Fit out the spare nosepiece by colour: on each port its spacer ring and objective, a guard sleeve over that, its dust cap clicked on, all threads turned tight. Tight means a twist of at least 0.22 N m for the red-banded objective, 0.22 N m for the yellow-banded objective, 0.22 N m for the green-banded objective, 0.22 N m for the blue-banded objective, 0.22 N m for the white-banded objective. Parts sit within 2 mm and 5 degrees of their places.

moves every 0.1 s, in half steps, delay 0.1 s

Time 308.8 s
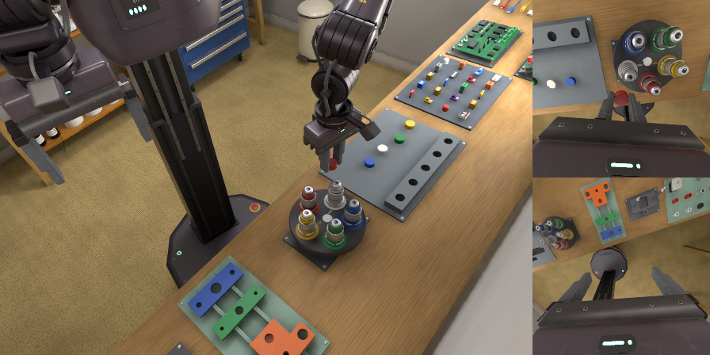C549 R437585334500600500417500444110e363503346 L517651382500600499418499443024e554559444

L451486458e477482433
L463494467500502500500
L473498478
L484504489
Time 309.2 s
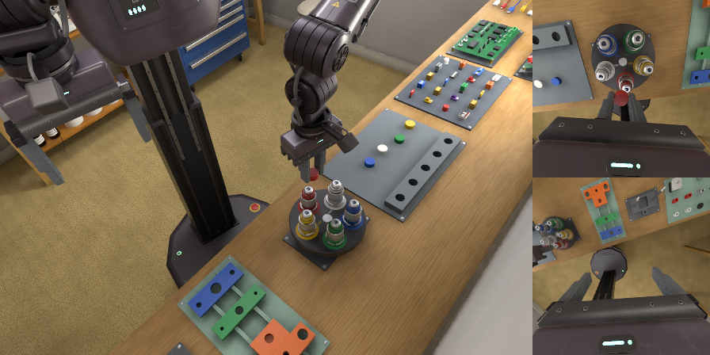C549 R436585334500600500417500444110e363503346 L507648373500600500417500444024e549555430

L491512495
L496522499500502500500
L499530502
L499524502
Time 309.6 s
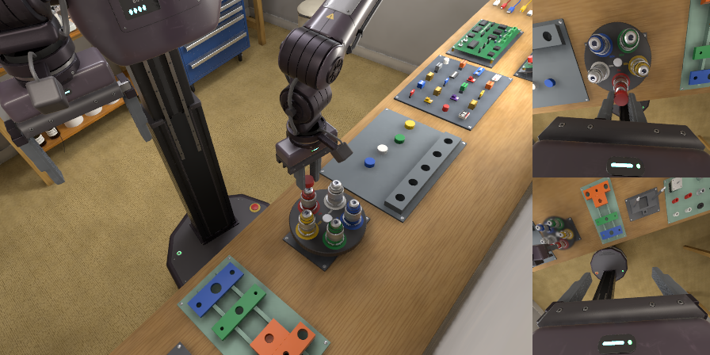C549 R436585335500600500417500444110e363503346 L505652372500600500416500445024e547557427

L499512502
hold
hold
L499500502
hold
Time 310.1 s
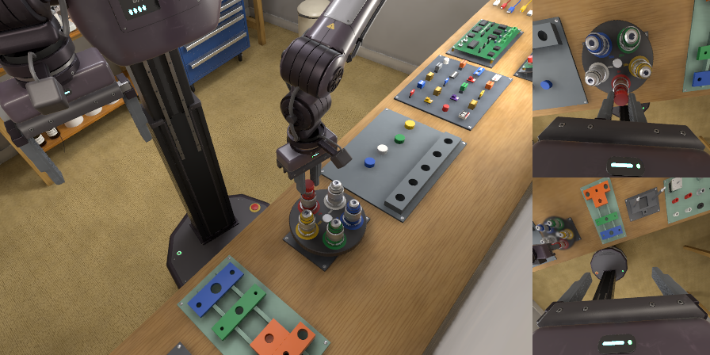C549 R436585335500600500417500444110e363503346 L505655372500600500416500445024e547559426

hold
L499502504
L499506504
L501510504
L499514504
